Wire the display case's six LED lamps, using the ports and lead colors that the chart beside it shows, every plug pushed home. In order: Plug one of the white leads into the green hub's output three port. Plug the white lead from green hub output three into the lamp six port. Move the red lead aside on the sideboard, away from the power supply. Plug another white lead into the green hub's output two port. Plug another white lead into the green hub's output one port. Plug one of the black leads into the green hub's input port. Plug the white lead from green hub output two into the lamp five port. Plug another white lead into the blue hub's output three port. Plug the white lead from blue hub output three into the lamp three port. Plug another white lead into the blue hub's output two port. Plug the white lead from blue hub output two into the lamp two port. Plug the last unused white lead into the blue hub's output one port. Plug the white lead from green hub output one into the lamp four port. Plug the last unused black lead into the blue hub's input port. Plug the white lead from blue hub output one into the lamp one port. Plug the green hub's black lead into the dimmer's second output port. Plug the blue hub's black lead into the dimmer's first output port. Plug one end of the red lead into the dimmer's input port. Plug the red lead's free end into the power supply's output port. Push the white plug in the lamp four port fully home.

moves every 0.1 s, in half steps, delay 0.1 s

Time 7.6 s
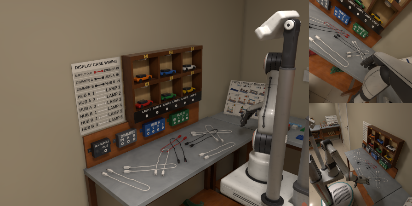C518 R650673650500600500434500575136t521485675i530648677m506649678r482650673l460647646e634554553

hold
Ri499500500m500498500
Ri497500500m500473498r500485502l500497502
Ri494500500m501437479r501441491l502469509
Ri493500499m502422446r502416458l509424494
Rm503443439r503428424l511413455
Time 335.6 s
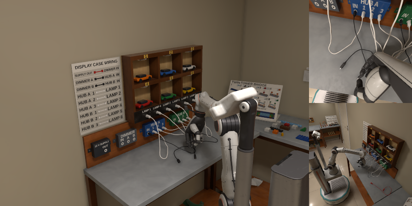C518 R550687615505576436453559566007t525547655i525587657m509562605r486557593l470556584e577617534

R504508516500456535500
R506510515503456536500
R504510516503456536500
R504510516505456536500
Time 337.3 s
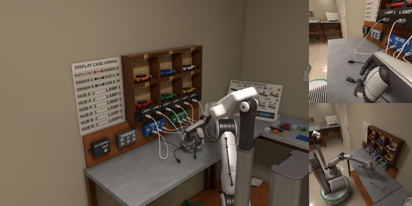C518 R551696625499586450400500501007t525547655i525587657m509562605r486557593l470556584e582634559

R506518466500502500500
R506522459500504500500
R507522461502504500500
R507522471l500499500
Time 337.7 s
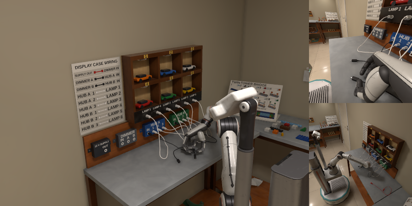C518 R552701618498587450400500503007t525547655i525587657m509562605r486557594l470556585e582628552

R506522482
R505520488498502499500
R504516491
R506514490
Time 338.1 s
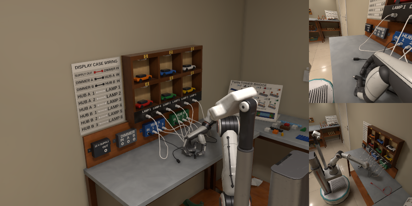C518 R552703617498588452400499503007t525547655i525587657m509562605r486557594l469556586e582627550

Rl502499498
hold
hold
hold
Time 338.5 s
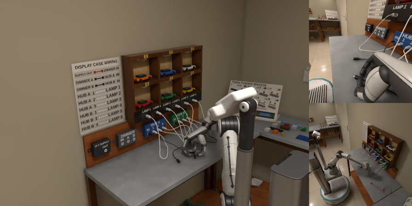C518 R552703617498588453400499503007t525547655i525587657m509562605r486557594l470555586e582627550

Rl502499497
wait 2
Rl501500498
Rt500502500i501497499
R506508492t500505500i501494499l500500499
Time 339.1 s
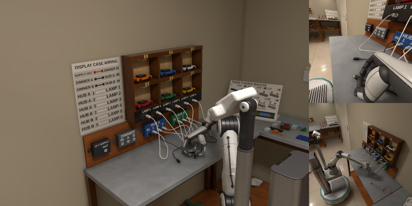C518 R552703617498588453400499503007t525547655i525587657m509562605r486557593l470555585e582627550

R506506492l500499500
R506506492t500504500i500495500l501500500
R506504492t500503500i500495500l501500500
Rt500503500i499500500
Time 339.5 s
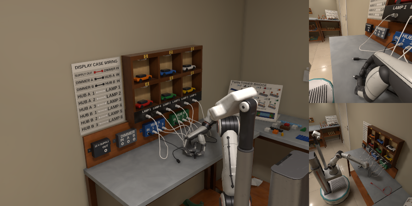C518 R552703617498588452400499503000t525551655i526581657m509562605r486557594l469556586e582627550

R506504492t500502499i501497499m500500499l501500498
Rt500504497i501495497m500500497r500500497l501500496
R504504493t500504497i501493497m500499495r500500496
Rt501505497r500500496l501500496
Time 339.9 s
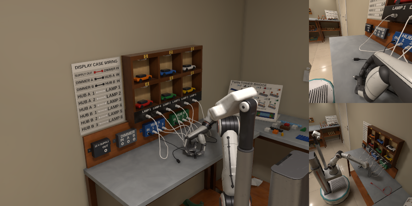C518 R552702616498588452400499503000t524552655i526580657m509562603r486557592l469556584e582627550

Rt501506497i501493497m500500495r500500496l501500496
Rt501507497m500500496r500500496
Rt501508496i501492496m500500496r500501496l501501496
Rt501509496i502492496m500500496r499501497
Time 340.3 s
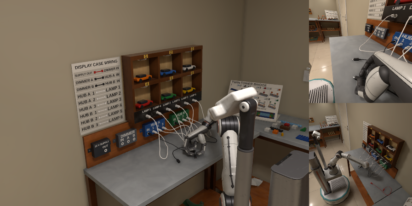C518 R552702616498588452400499503000t524551655i526579657m509562598r486557587l469557581e582627550

Ri502491496r499501497l501501497
Rt501510495i502491495m500501497r499501497l501501497
hold
R506502492t501511495i501490494m500501497r500501497l500501497
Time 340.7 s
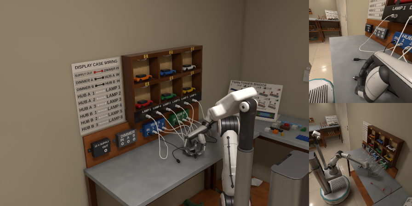C518 R552702616498588452400499503000t524551655i526579657m509562594r485559583l469559579e582627550

R511496493i501490495m500501497r500501497l500501497
R519496493t502510496i502491495m500501497l500501497
R525502492m500501498r500502498l501501497
R521512493
